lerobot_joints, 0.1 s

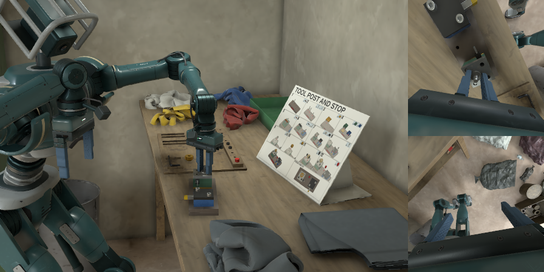R joints 135 81 -102 127 -64 111 -130, 289 -331 1059, 0 0 -100, 0 -100 0, 110. L joints 100 34 -107 97 -83 78 -52, 473 137 878, 0 0 -100, -91 41 0, 23. Torso joints 330. Base. Camera 857 -1369 1519, -24 92 -32, 97 25 0
{"right_j1.pos": 135.1, "right_j2.pos": 81.3, "right_j3.pos": -101.8, "right_j4.pos": 127.3, "right_j5.pos": -63.6, "right_j6.pos": 111.4, "right_j7.pos": -129.6, "right_grip.pos": 100, "left_j1.pos": 99.9, "left_j2.pos": 33.9, "left_j3.pos": -106.6, "left_j4.pos": 97.4, "left_j5.pos": -83.3, "left_j6.pos": 78.3, "left_j7.pos": -52.2, "left_grip.pos": 21, "t1.pos": 329.6, "forward.pos": 0.0, "left.pos": 0.0, "turn_left.pos": 0.0}

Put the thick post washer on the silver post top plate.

{"right_j1.pos": 135.1, "right_j2.pos": 81.2, "right_j3.pos": -101.8, "right_j4.pos": 127.3, "right_j5.pos": -63.6, "right_j6.pos": 111.4, "right_j7.pos": -129.6, "right_grip.pos": 100, "left_j1.pos": 99.9, "left_j2.pos": 33.9, "left_j3.pos": -106.6, "left_j4.pos": 97.4, "left_j5.pos": -83.4, "left_j6.pos": 78.2, "left_j7.pos": -52.3, "left_grip.pos": 34, "t1.pos": 329.5, "forward.pos": -0.1, "left.pos": -0.1, "turn_left.pos": 0.0}
